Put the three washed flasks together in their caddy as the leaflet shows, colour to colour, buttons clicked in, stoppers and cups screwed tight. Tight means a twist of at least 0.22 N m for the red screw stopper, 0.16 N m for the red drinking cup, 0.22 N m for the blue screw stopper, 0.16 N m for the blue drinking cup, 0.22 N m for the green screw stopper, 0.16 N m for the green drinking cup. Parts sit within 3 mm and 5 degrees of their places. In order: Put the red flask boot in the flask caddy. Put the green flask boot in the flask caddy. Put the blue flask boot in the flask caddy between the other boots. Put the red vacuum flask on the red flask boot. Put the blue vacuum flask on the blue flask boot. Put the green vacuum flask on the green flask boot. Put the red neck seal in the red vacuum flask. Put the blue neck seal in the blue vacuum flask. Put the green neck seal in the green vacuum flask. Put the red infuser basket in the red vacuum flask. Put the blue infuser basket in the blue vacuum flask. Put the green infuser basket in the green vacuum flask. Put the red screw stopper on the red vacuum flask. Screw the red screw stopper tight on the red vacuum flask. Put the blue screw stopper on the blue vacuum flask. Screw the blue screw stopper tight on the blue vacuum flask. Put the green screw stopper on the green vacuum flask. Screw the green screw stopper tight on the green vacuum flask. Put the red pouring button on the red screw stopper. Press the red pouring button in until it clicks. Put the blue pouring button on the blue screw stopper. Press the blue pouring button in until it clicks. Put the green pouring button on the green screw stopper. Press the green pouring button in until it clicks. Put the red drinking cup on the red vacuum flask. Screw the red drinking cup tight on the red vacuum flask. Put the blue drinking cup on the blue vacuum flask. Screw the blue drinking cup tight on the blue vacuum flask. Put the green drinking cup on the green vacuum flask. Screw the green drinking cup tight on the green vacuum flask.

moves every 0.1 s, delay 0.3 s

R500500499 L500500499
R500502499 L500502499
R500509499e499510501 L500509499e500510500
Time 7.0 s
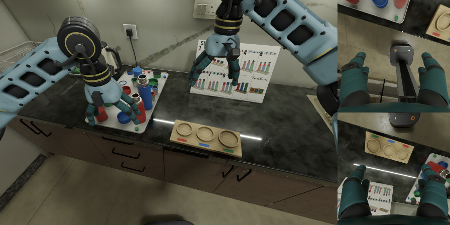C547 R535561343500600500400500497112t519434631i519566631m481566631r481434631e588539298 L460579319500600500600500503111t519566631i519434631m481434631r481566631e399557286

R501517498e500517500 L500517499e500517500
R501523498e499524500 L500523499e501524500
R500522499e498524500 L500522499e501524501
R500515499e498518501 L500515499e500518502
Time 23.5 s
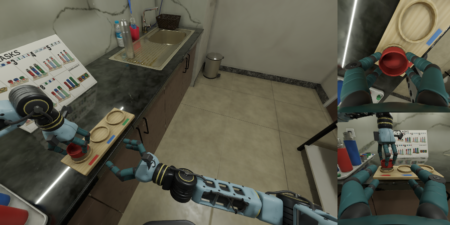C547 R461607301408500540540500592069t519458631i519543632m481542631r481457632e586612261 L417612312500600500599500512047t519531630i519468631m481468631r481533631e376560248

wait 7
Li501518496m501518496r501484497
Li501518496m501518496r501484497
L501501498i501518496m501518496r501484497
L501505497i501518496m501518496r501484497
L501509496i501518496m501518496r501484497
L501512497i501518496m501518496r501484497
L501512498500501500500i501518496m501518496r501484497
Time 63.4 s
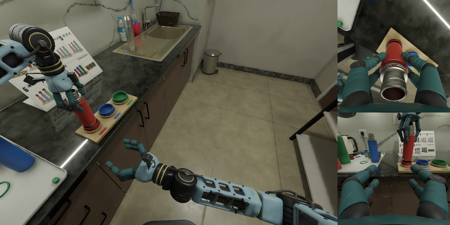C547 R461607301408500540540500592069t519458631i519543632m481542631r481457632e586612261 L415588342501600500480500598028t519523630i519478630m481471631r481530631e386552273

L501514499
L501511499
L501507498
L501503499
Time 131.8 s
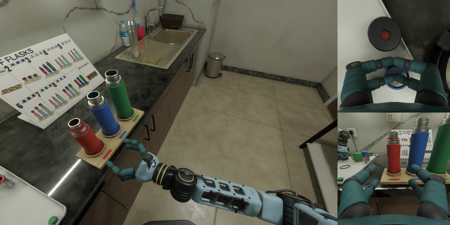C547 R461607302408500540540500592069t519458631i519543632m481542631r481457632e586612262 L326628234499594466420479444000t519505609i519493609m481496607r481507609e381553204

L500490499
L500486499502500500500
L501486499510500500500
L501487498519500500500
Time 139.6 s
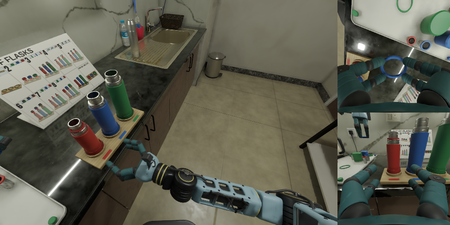C547 R461607302409500540540500591069t519458631i519543632m481542631r481457632e586612262 L389585295499600499400499504029t519523609i519477609m481477609r481523609e375551223

L556475547501505499500
L557477547501504499500
L558481548501504499500e528488568
L558486548501504500500e532479559
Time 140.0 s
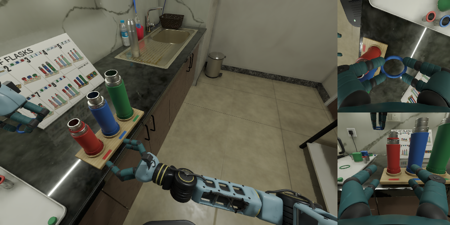C547 R461607301409500540540500591069t519458631i519543632m481542631r481457632e586612262 L410575314500600499401500511029t519523609i519477609m481477609r481523609e376549250

L554493545501503500500e533475548
L547498539e532475538
L534503529e525485527
L523506519e517492517
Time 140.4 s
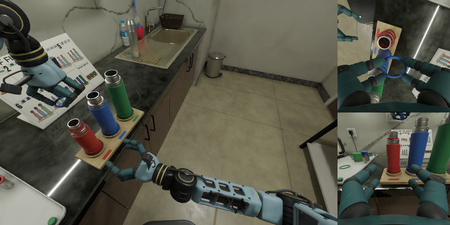C547 R461607301409500540540500591069t519458631i519543632m481542631r481457632e586612261 L430571331500600498401500515029t519523609i519477609m481477609r481523609e386543272

L512506509
L505503503
hold
hold
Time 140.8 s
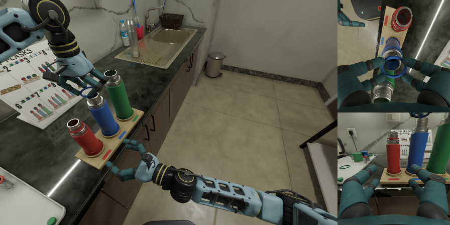C547 R461607301409500540540500591069t519458631i519543632m481542631r481457632e586612262 L437573338500600499401500515029t519523609i519477609m481477609r481523609e394539280

hold
hold
hold
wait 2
L501503498
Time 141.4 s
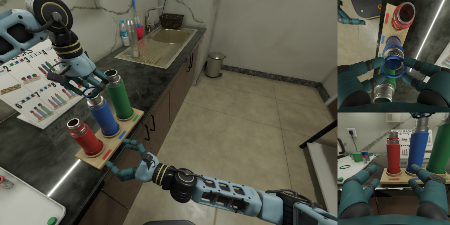C547 R461607301408500540540500592069t519458631i519543632m481542631r481457632e586612262 L437573338500600500401500515029t519523609i519477609m481477609r481523609e394539280

L502507497501501500500
L501511497
L501513498
L501515499
L501514499
L501511499
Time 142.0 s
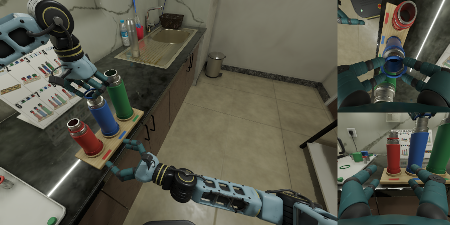C547 R461607301408500540540500592069t519458631i519543632m481542631r481457632e586611262 L438576338500600500401500516029t519523609i519477608m481477609r481523609e392540279

L500508499
hold
hold
L501500499
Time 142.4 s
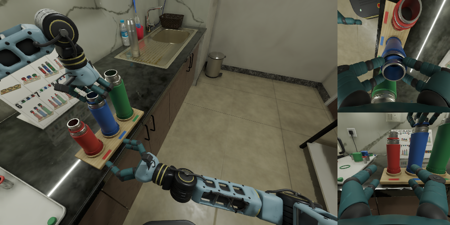C547 R461607301408500540540500592069t519458631i519543632m481542631r481457632e586611262 L438581338500600500401500516029t519523609i519477608m481477609r481523609e392542279

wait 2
Lt500499499i500502499m500502499r500498499
Lt500499500i500500499m500499500r500500501
Lt500502501i500498501m500498501r500502501
Lt500503502i500497502m500497502r500503502
Lt500507506i500493506m500493506r500507506
Lt500508506i500492506m500493506r500508506
Lt500508505i500492506m500492506r500508506
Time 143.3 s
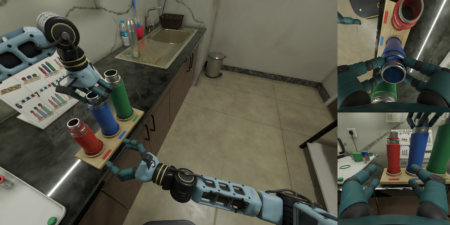C547 R461607301408500540540500592069t519458631i519543632m481542631r481457632e586612262 L438581338500600500401500516032t519524609i519476609m481475609r481525609e392542279

L501499499t500503501i500497502m500497502r500503502
Lt500499500i500499500m500500499r500499500
L501498499t500499499i500501499m500502499
L501493499
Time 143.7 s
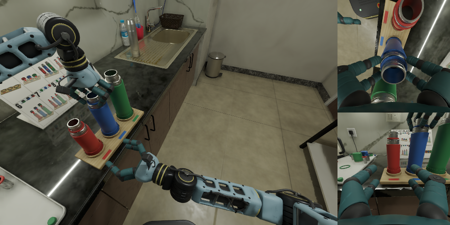C547 R461607301408500540540500592069t519458631i519543632m481542631r481457632e586611262 L438582338500600500401500516047t519532615i519468615m481468616r481532616e392542279

L501485499
L501476499
L500470498
L497470494
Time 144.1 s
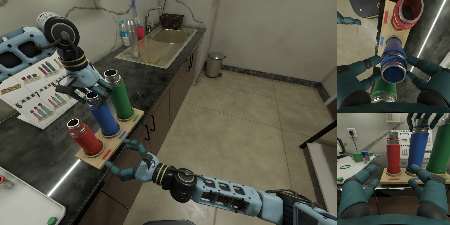C547 R461607301408500540540500592069t519458631i519543632m481542631r481457632e586612262 L438579338500600500401500516045t519531614i519470614m481470614r481530615e392541279

L491476486
L481487474
L471497461
L463507452500499500500
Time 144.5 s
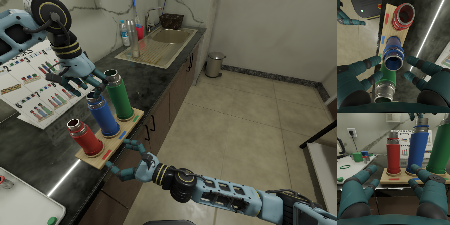C547 R461607301408500540540500592069t519458631i519543632m481542631r481457632e586612262 L436569336500600501401500516044t519531614i519470614m481470614r481530615e392538278

L458516447499498500500
L456523446
L456528446498498501500
L457531447499498501500
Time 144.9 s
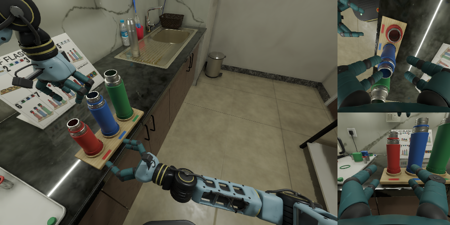C547 R461607301408500540540500592069t519458631i519543632m481542631r481457632e586611262 L424571321500600502401500515044t519531614i519470614m481470614r481530615e381542263

L458534447499498501500
L459535448499498500500
L459537448498498500500e505519427
Re499500499 L458538451499498500500e512518430
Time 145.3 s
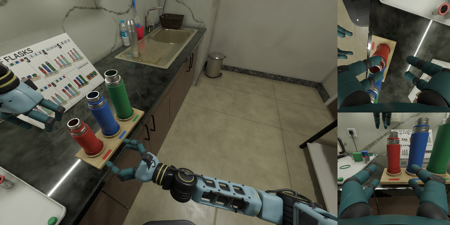C547 R461607301408500540540500592069t519458631i519543632m481542631r481457632e586611262 L408582303500600502401500512044t519531614i519470614m481470614r481530615e374550238

L456540456499498501500e517515435
L456539456499498501500e522509442
L458538452499498501500e527508444
L462535446499498501500e533508443
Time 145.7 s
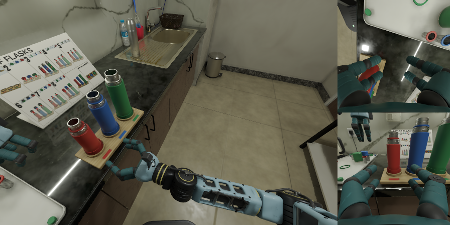C547 R461607302408500540540500592069t519458631i519543632m481542631r481457632e586611262 L395594287501600501401501510044t519531614i519470614m481470614r481530615e377556212

L468533441e538506446
L475533443e539504452
L481535451
L487534465
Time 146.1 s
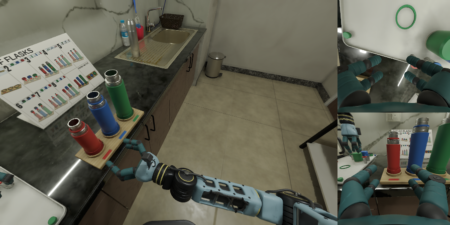C547 R461607302408500540540500592069t519458631i519543632m481542631r481457632e586612262 L379609267501600501400501508044t519531614i519470614m481470614r481530615e389560191

L493529479e511490489
L497520490e503486495
hold
hold
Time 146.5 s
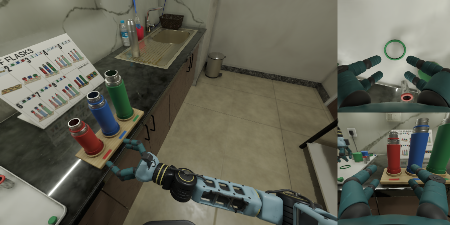C547 R461607302408500540540500592069t519458631i519543632m481542631r481457632e586612263 L373620254501600500400500508044t519531614i519470614m481470614r481530615e398559182

hold
hold
L502506499500499500500e498495502
L503512499e496486502
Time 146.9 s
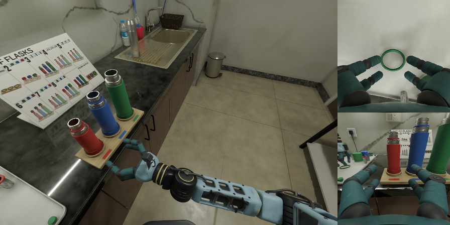C547 R461607302408500540540500592069t519458631i519543632m481542631r481457632e586612263 L373624253500600500400500508044t519531614i519470614m481470614r481530615e398556181

L502514499e495485503
L502511499e496488503
Le498493501
L501502499
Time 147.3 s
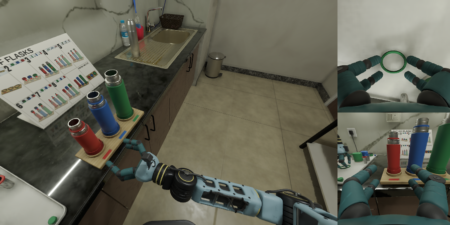C547 R461607302408500540540500592069t519458631i519543632m481542631r481457632e586612262 L373628252500600500400500507044t519531614i519470614m481470614r481530615e397553182

hold
Lm500499500
hold
Lt500496497i500504497m500503497r500497497
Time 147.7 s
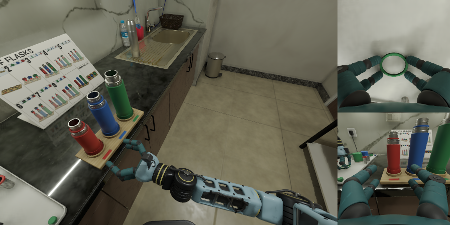C547 R461607302408500540540500592069t519458631i519543632m481542631r481457632e586612262 L373629252500600500400500507044t519530614i519470614m481470614r481530614e396551183

L501503499
L501504499t500496497r500497497e498494502
L501503500t500501500i500500501m500501500r500497497e497492503
L501504500t500499500i500502500m500502500r500498500e496489504
Lt500497499i500505499m500505499r500496499
hold
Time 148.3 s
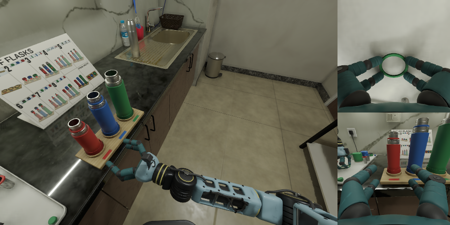C547 R461607302408500540540500592069t519458631i519543632m481542631r481457632e586612262 L373629252500600500400500507038t519527611i519473611m481473611r481527612e396550184

hold
Li500503499m500503499
hold
hold
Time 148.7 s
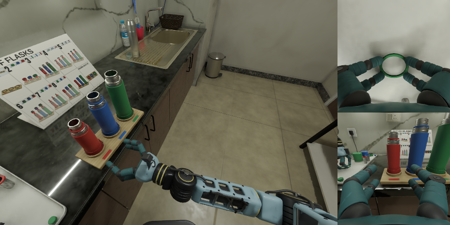C547 R461607302408500540540500592069t519458631i519543632m481542631r481457632e585612262 L373630253500600500400500507036t519526611i519474611m481474611r481527611e395548184

L500499500
L500495500
L501491500
L501488499
L502486499
L501486499
hold
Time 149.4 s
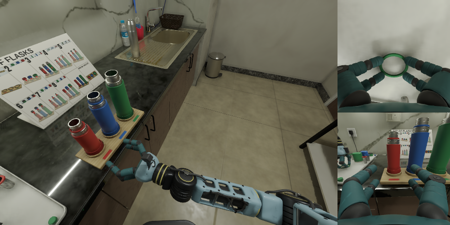C547 R461607302408500540540500592069t519458631i519543632m481542631r481457632e586612262 L373627252500600500400500507036t519526611i519474611m481474611r481526611e396547184

L500496500
hold
hold
hold
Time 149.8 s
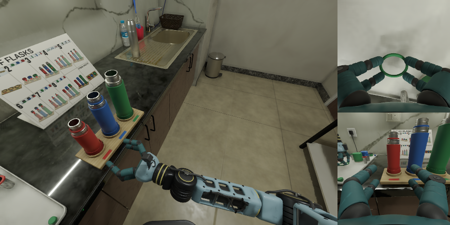C547 R461607302408500540540500592069t519458631i519543632m481542631r481457632e586612262 L373624252500600500400500507036t519526611i519474611m481474611r481526611e397547183

L502490502
L503480506e500502500
L507470519
L512465533
L518465548
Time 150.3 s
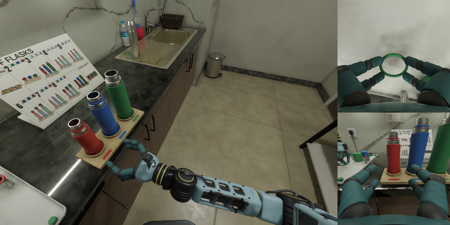C547 R461607302408500540540500592069t519458631i519543632m481542631r481457632e586612262 L373621253500600500400500507036t519526611i519474611m481474611r481526611e397546183

L523468558e464503544
L528471562e462508555
L533471562
L539467555
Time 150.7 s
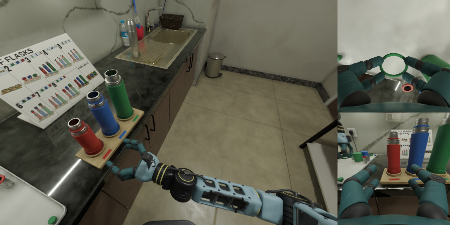C547 R461607302409500540540500591069t519458631i519543632m481542631r481457632e586612263 L378608268500600500400500507035t519526611i519474611m481474611r481526611e388546193

L545463548
L547461545501501500500
L547461546
L544463549
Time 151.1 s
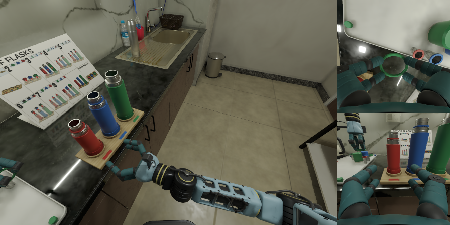C547 R461608302409500540540500591069t519458631i519543632m481542631r481457632e586612261 L389600286500600499400500507035t519526611i519474611m481474611r481526611e377549214

L542464552m500503499
L542466554
L543466554501501499500
L543467553e527489570
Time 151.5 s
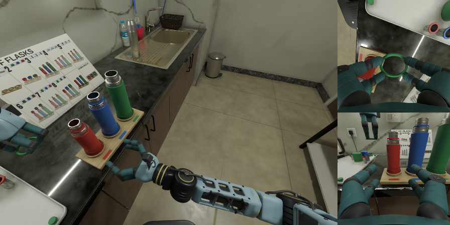C547 R461608302409500540540500591069t519458631i519543632m481542631r481457632e586612262 L405586304499600500400499507035t519526611i519475611m481474611r481526611e374551241

L543467554e533474562
L544469554e538463554
L544472555e544456547
L544478556e550462544
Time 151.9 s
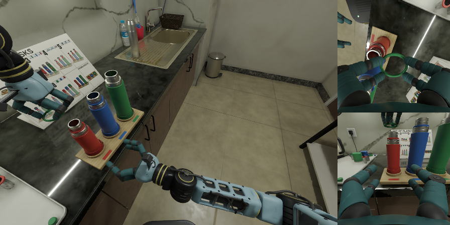C547 R461607301409500540540500591069t519458631i519543632m481542631r481457632e586612261 L421572326501600499400501508035t519526611i519475611m481474611r481526611e383547267

L544484557e557472543
L541492554e559484540
L537499547502501500500
L528505535
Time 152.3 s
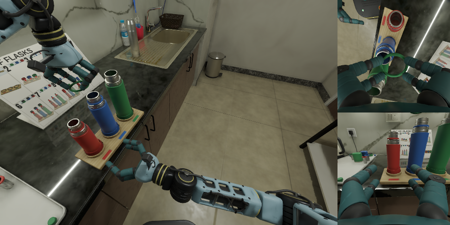C547 R461607301409500540540500591069t519458631i519543632m481542631r481457632e586612262 L436564346500600498400500508035t519526611i519475611m481474611r481526611e400533284

L518508522
L509506511
hold
hold
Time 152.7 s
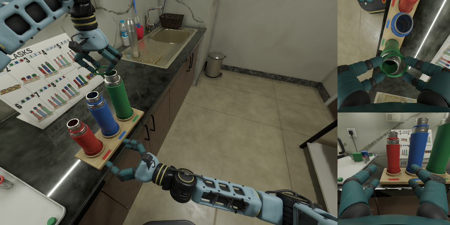C547 R461607301409500540540500591069t519458631i519543632m481542631r481457632e585612261 L447564360500600498400501509035t519526611i519474611m481474611r481526611e417531293

hold
hold
hold
hold
